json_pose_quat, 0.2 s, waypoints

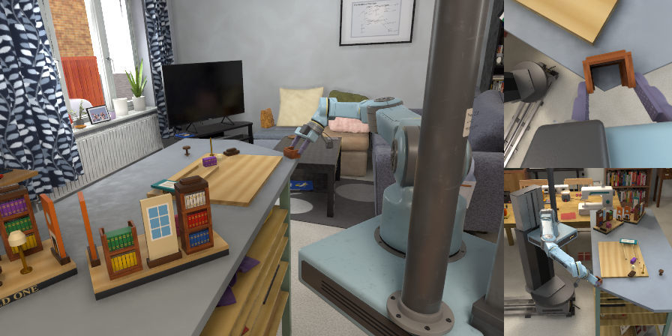R 696 -230 29, 9 63 -77, 99 -15 -1, 56. Camera -281 599 393, 80 -50 -32, -54 -84 -4
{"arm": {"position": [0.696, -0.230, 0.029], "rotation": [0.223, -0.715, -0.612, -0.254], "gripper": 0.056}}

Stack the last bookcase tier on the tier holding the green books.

{"arm": {"position": [0.694, -0.228, 0.057], "rotation": [0.222, -0.715, -0.612, -0.255], "gripper": 0.053}}
